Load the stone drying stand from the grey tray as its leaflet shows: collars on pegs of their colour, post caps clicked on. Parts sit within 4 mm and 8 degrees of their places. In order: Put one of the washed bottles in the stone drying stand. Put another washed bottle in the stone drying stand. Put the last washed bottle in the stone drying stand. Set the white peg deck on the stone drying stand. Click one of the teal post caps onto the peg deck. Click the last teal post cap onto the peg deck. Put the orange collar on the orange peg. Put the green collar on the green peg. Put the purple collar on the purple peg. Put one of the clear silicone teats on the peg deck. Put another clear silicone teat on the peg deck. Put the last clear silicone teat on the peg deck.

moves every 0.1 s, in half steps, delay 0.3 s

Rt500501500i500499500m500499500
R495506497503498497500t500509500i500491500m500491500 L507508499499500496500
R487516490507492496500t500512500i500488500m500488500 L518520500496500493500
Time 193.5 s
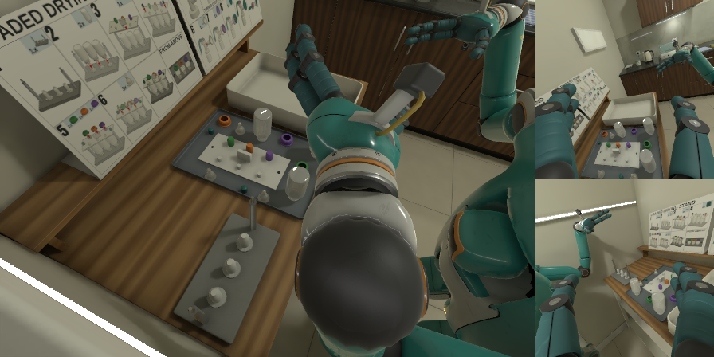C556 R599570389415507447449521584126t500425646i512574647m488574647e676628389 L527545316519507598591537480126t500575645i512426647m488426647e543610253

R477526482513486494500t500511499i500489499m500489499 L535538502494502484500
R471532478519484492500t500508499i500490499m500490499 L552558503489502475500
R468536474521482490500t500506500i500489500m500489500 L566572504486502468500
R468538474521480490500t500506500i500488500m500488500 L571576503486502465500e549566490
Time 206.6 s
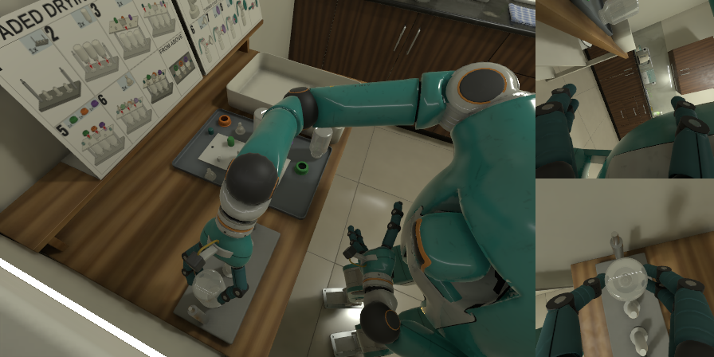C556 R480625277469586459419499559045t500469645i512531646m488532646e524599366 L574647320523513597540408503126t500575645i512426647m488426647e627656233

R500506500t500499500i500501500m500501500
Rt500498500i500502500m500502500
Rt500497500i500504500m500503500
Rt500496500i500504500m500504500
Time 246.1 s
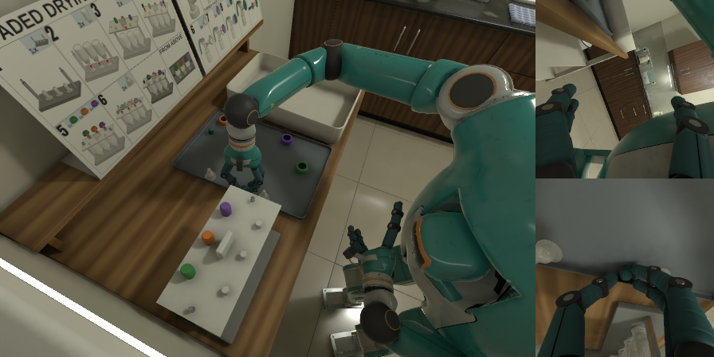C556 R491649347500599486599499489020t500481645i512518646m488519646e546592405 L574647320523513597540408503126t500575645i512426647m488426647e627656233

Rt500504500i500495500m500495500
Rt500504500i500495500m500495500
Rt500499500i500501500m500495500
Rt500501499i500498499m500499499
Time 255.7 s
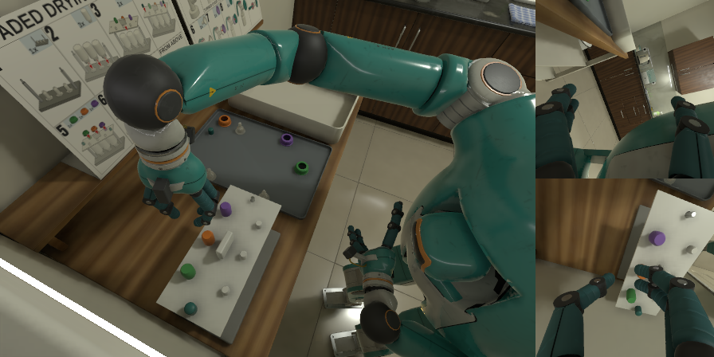C556 R471601303499600494600501493026t500478645i512521646m488521646e519563359 L574646320523513597540408503126t500575645i512426647m488426647e627656233

R489526603508490501500
R487528602508490501500
R487528602508492501500
R488530601507492499500
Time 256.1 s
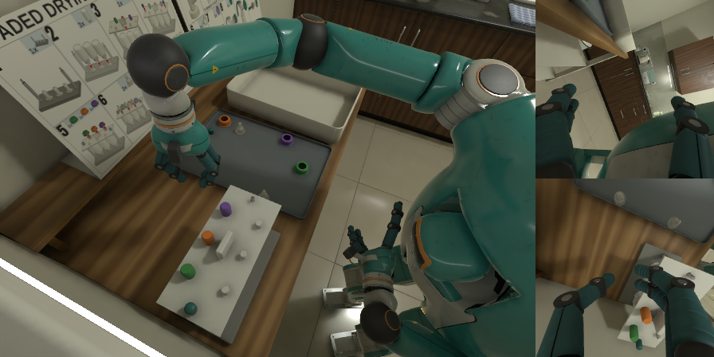C556 R469606325499600499600501500026t500478645i512521646m488521646e522565373 L574647320523513597540408503126t500575645i512426647m488426647e627656233

R490532600507490499500
R490534600508490501500
R488534601508492501500
R490536600508492501500
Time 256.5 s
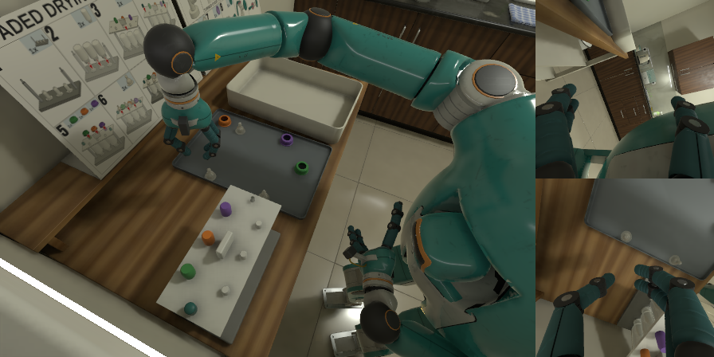C556 R466612347499600504600501507026t500478645i512521646m488521646e527567385 L574647320523513597540408503126t500575645i512426647m488426647e627656233

R490538600508490501500
R488540598508490501500
R489542596508490501500
R489546596508490501500
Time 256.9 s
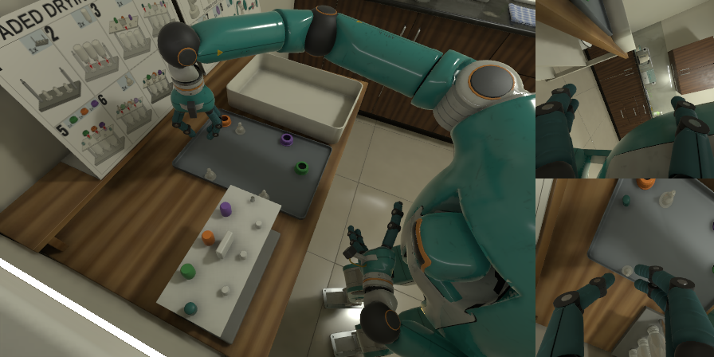C556 R464620369498599510599501513026t500478645i512521646m488521646e533569393 L574647320523513597540408503126t500575645i512426647m488426647e627656233

R489548590508492501500
R493548576507494502500
R493546558504494502500
R496536532
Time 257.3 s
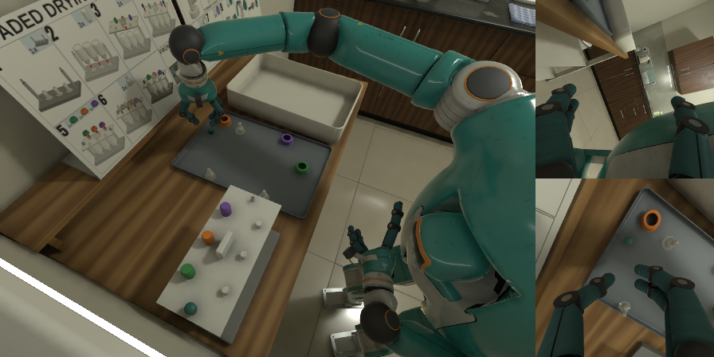C556 R462629390497599515598500521026t500478645i512521646m488521646e536572398 L574647320523513597540408503126t500575645i512426647m488426647e627656233

R499528511
R498514501
hold
hold
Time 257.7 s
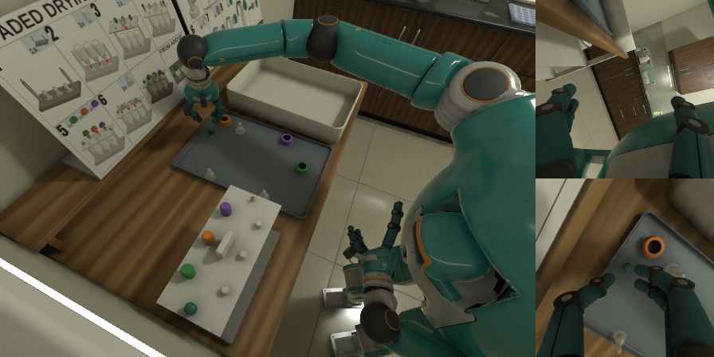C556 R461638400496598518597500524026t500478645i512521646m488521646e537576399 L574647320523513597540408503126t500575645i512426647m488426647e627656233

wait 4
R503512500502500499500
R504524502
R504536502
R501538502m500501500
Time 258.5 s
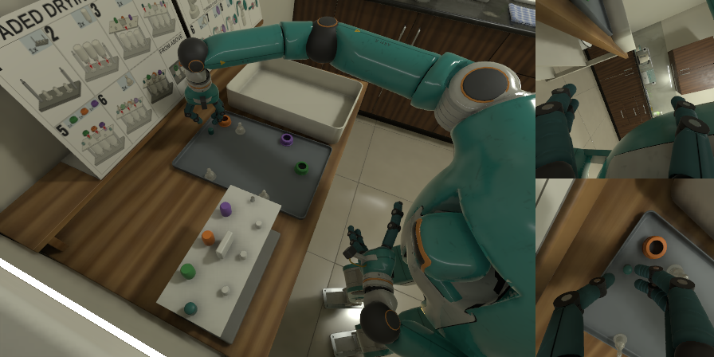C556 R461639400496598518597500524026t500478645i512521646m488521646e537577399 L574647320523513597540408503126t500575645i512426647m488426647e627656233

R500532500t500503500i500498500m500498500
R501522502t500502500
Rt500503500
R500504500t500500501
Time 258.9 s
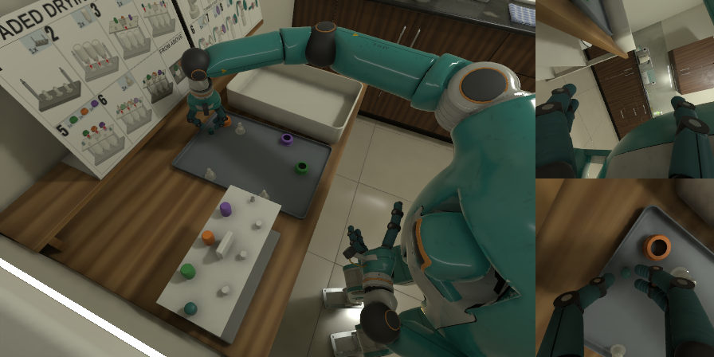C556 R461646401496598518597499523026t500478645i512521646m488521646e537580399 L574647320523513597540408503126t500575645i512426647m488426647e627656233

hold
Rt500505500i500496500m500496500
hold
Rt500506499i500496500
Rt500505500i500496500m500496500
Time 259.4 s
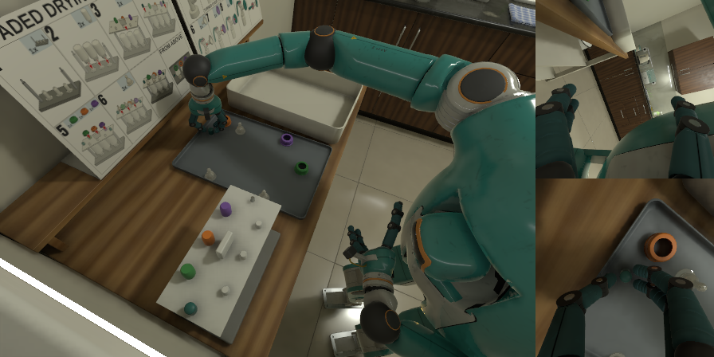C556 R461649401496598519597499523022t500480646i512519646m488519646e537581398 L574647320523513597540408503126t500575645i512426647m488426647e627656233

Rt500505500i500496500
Rt500499500i500498500m500496500
Rt500502499m500499500
Rt500505498i500497499m500498499
